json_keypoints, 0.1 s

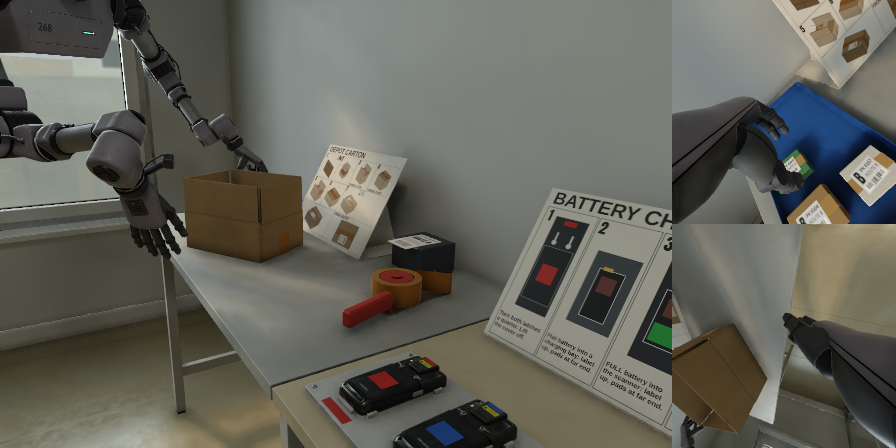R 443 -109 192, -36 92 -14, 13 -10 -99, 30, tips 56 104 74, 30 143 97, 5 154 102, -20 144 97, -44 122 85. L 236 553 117, -3 -9 -100, -83 -56 8, 60, tips 15 -9 125, 24 -84 126, 5 -84 126, -11 -40 66, -27 -38 59. Base. Camera 1167 -918 434, -36 89 -26, 93 38 1
{"right": {"points": [486.0, -219.8, 208.2, 439.5, -106.7, 216.0, 446.1, -111.5, 167.1], "thumb": [55.6, 103.7, 74.1], "index": [30.3, 142.8, 96.5], "middle": [5.0, 153.6, 101.6], "ring": [-20.1, 144.2, 97.2], "little": [-44.2, 121.8, 85.1]}, "left": {"points": [239.7, 564.7, 236.2, 203.2, 531.1, 119.8, 269.6, 575.7, 113.8], "thumb": [15.0, -9.0, 124.5], "index": [23.9, -84.0, 125.5], "middle": [5.0, -84.4, 125.6], "ring": [-11.3, -39.9, 65.8], "little": [-27.1, -38.1, 59.2]}, "base": [0.0, 0.0, 0.000]}

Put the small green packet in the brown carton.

{"right": {"points": [486.1, -219.6, 208.1, 439.6, -106.6, 216.0, 446.1, -111.3, 167.1], "thumb": [56.2, 104.2, 74.2], "index": [30.2, 142.8, 96.5], "little": [-44.4, 121.7, 85.0]}, "left": {"points": [213.0, 609.4, 223.7, 182.7, 565.1, 109.1, 241.2, 619.1, 100.7], "thumb": [14.9, -8.5, 124.5], "index": [24.1, -83.8, 125.5], "middle": [5.0, -85.2, 125.6], "ring": [-11.4, -39.8, 65.8], "little": [-27.2, -38.1, 59.3]}, "base": [-0.1, 0.1, 0.000]}
